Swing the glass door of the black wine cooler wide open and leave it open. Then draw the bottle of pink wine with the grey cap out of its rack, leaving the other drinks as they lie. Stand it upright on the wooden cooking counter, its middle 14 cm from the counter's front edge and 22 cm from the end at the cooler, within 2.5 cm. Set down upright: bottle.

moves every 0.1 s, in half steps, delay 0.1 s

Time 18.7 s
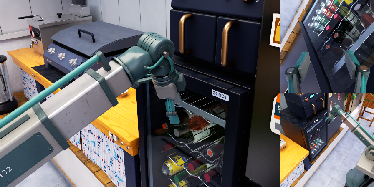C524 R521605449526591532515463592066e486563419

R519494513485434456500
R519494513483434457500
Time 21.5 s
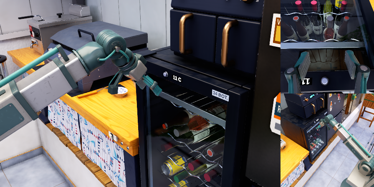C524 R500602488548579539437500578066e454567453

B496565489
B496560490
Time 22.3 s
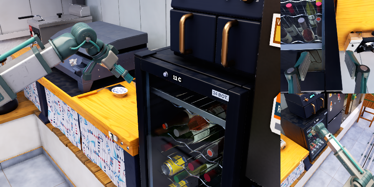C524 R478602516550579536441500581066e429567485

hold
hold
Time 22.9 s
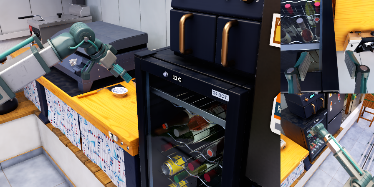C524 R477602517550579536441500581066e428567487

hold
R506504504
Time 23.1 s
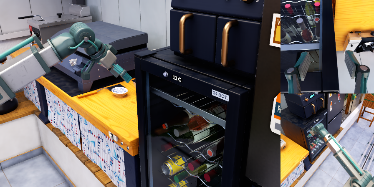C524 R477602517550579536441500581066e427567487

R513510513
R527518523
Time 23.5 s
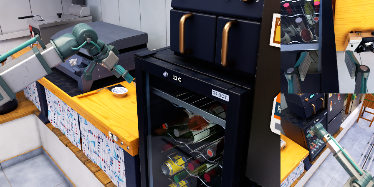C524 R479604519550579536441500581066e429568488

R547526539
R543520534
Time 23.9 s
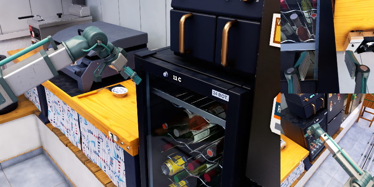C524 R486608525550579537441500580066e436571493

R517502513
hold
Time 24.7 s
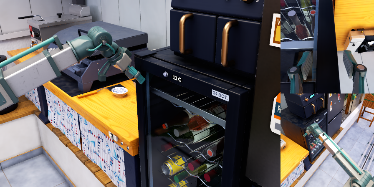C524 R489608527550579537441500580054e440571496

R501500502500500500460
R501502502500498500490
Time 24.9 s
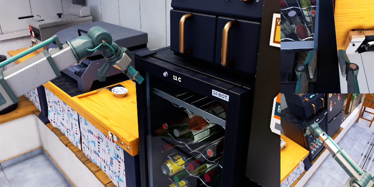C524 R489608527550579537441500581042e440571496

R501502502500498500490
R501502502500498500490
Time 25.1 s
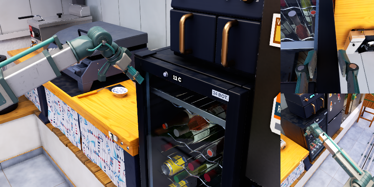C524 R489608527550579537441500581042e440571496

hold
hold
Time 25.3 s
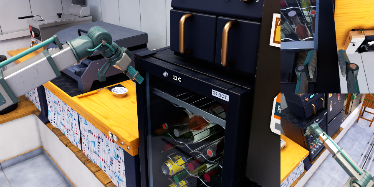C524 R489608527550579537441500581042e440571496

hold
hold
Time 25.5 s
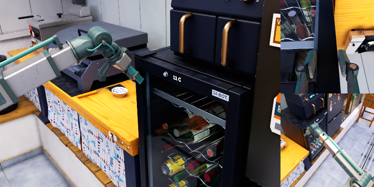C524 R489608527550579537441500581042e440571496

R497502497
R489502491500496500500
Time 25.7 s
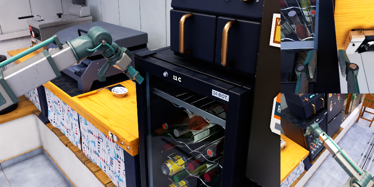C524 R489608527550579537441500581042e440571496

R471502476500490500500
R452502459500484500500
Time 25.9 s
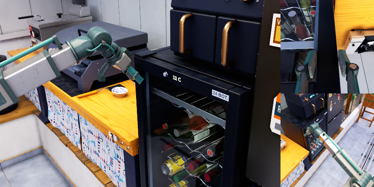C524 R489608526550579537440500580042e439571495

R431500439500476500500
R417500422499472503500
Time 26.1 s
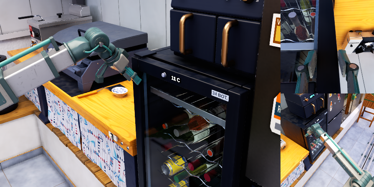C524 R485608524548578539437500578042e437572493

R416500414499470503500
R423500414498472501500
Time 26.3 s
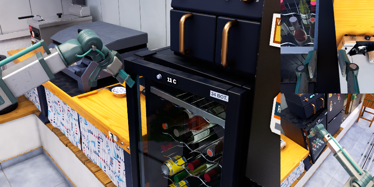C524 R478608517545579543431500572042e433572486

R431500420500474500500
R442500427500476500500
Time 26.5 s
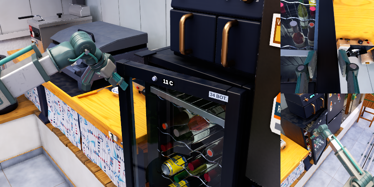C524 R472608510541579546425500566042e428572478

R457500443500482500500
R470500462500488500500
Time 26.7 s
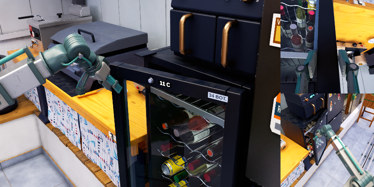C524 R468608504538579549421500561042e425573471

R484500478
hold
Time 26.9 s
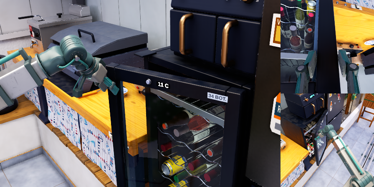C524 R466608501536579550419500558042e423573467

hold
hold
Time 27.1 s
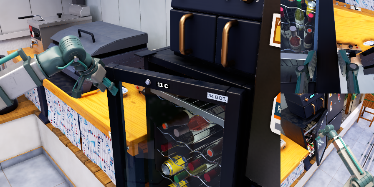C524 R465608501536579550419500558042e422573466

R497500499500500500522
hold
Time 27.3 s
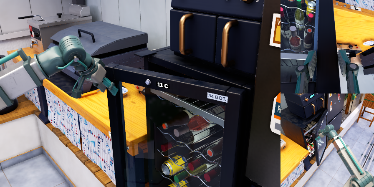C524 R465608501536579550418500558042e422573466

hold
hold
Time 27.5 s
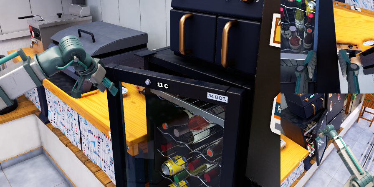C524 R465608501536579550418500558047e422573466

hold
hold
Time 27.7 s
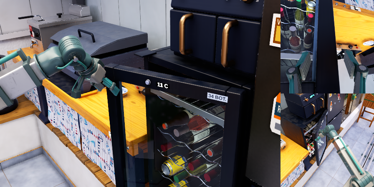C524 R465608501536579550418500558064e422573466

R499500498500500500532
R496496493500504500500
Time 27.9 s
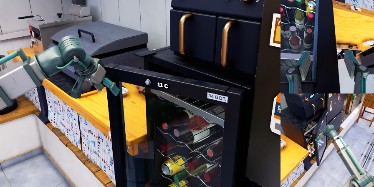C524 R465608501536579550418500558065e422573466

R491486486500510500500
R485468475498520501500
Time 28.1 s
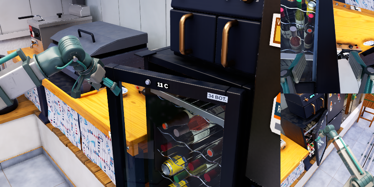C524 R464608500536579550419500559086e422573466

R482446470499530503500
R484422472497540503500
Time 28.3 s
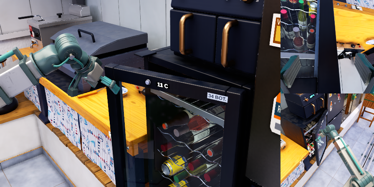C524 R463605498539579548422500563096e420571465

R490406476497546505500
R497398484496550506500
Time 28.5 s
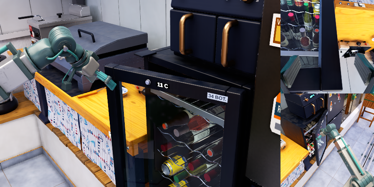C524 R462599496543580543430500571096e417567465

R504400488496550506500
R516418499497552503500
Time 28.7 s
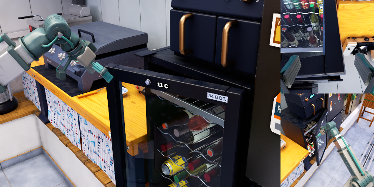C524 R462591494547581535440499580096e415560467

R526438508499552503500
R538462519498552501500
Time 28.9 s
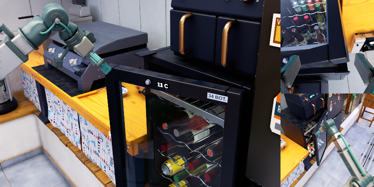C524 R463584494551582528452500588096e414553470

R547476526498552501500
R552490529500550500500
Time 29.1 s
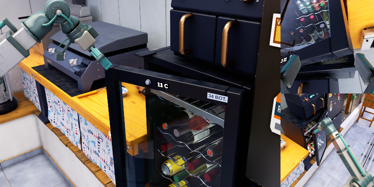C524 R466581496554582520465500594096e415549475

R551502527500550500500
R544524519499550498500
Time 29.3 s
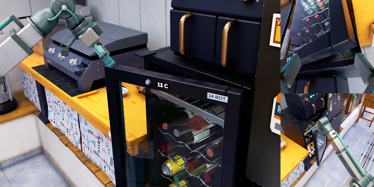C524 R470580498556582512479500598096e418547481

R533544510499550498500
R513556487499546498500
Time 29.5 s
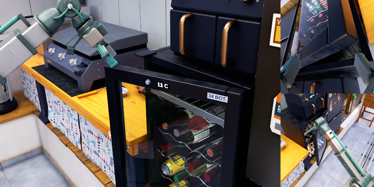C524 R474582500557582504493500600096e421548487

R490558463500540500500
R466542429500526500500
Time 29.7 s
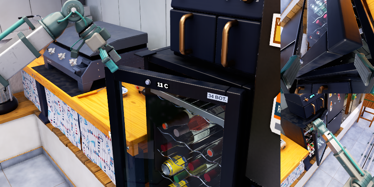C524 R475587499557582497506500600096e423551490

R445528400
R438516379498500501500
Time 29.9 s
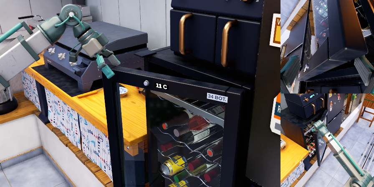C524 R472590493557582493513500599096e421555489

R438508371500490500500
R442502365500486500500
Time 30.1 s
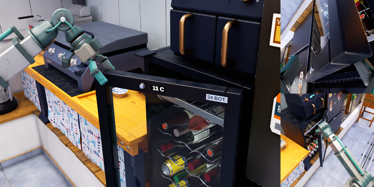C524 R467591484557582493513500599096e416557482

R450500363500484500500
R457500360500484500500
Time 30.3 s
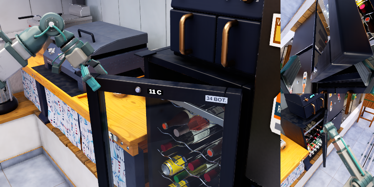C524 R463591473557582496509499600096e411558471

R463500358498482501500
R471500356498482501500
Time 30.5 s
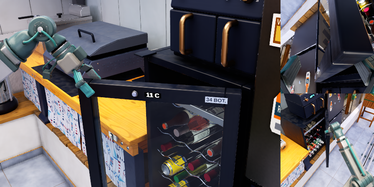C524 R459591462557582498504499600096e407558461

R479500355498482501500
R489500354499484498500
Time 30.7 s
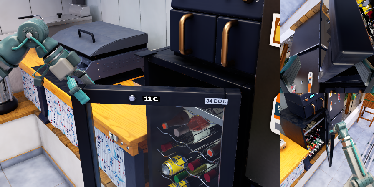C524 R457591450557582501499500600096e404559450

R495500354499484498500
R505500353499484498500
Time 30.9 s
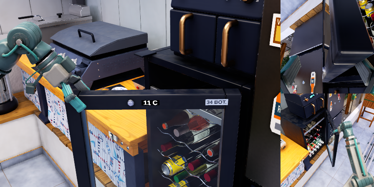C524 R456591439557582504494499600096e403559440

R512500353498484501500
R520500354498484501500
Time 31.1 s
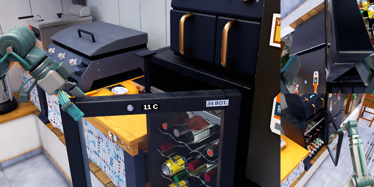C524 R456591427557582507489499599096e403559429

R527500356498484501500
R536500357500484500500
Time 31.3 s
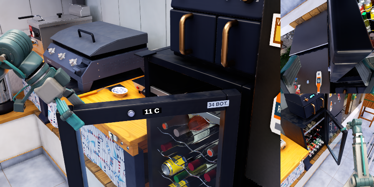C524 R458591416556582509484500599096e405559419

R543500359500484500500
R551500365500484500500
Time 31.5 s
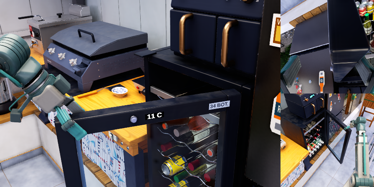C524 R461591405556582512479499598096e408558408

R556500371499484498500
R557500382497486499500
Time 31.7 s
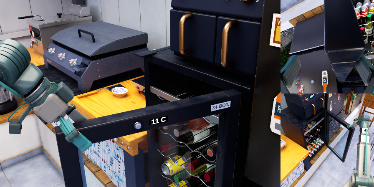C524 R465591394555582515475499597096e413557397

R557502394498488501500
R554502408498490501500
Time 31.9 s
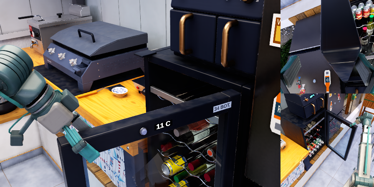C524 R470591384555582517471500596096e418557388

R548500425500490500500
R536500444
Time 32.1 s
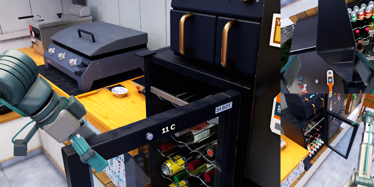C524 R474591377554582519468500595096e423556380

R525498462500494500500
R514500478
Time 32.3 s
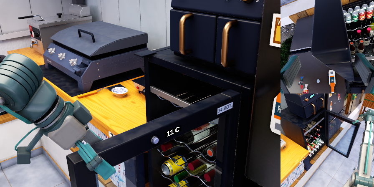C524 R477591373554582520466500594096e427556374

hold
hold
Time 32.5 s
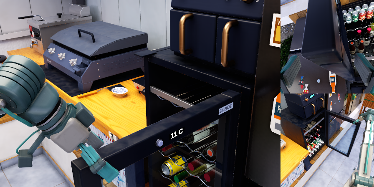C524 R478591371553582521465499594096e429555372

R502500499
hold
